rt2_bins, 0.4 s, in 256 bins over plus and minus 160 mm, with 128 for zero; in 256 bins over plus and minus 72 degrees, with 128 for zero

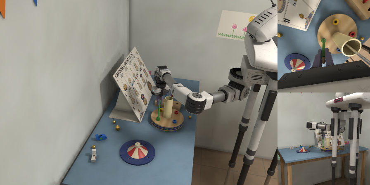R 687 -19 979, 0 0 -100, -71 -71 0, 11. Base. Camera 508 1432 1912, 18 -84 -51, -97 -23 3

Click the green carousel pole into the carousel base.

0 128 128 121 128 128 128 255 128 128 128
